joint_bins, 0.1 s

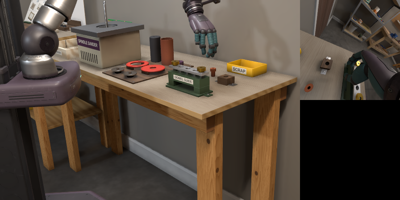R joints -38 41 -26 77 -22 65 98, 607 103 123, -1 0 -100, 34 -94 0, 30, tips 15 24 124, 23 69 125, 6 69 125, -10 40 66, -21 39 59. Torso joints 559. Base. Camera 411 -1158 421, -1 94 -34, 100 -1 -6

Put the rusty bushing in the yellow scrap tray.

133 123 137 134 123 106 101 80 128 128 128 128 128 128 128 128 128 128 128 128 128 128 128 128 128 128 128
